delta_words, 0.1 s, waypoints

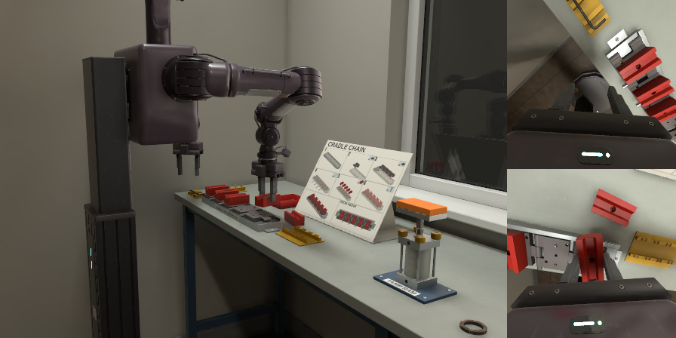R 48 374 1583, 1 100 0, 71 0 -71, 40. L -257 340 1860, 0 100 -1, 97 0 -26, 60. Base. Camera 471, 0 17 98, 100 0 0

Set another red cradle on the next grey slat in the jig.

R left 34 down 1 away 27 cw 8 close 10 L right 1 tipaway 0 B500500500
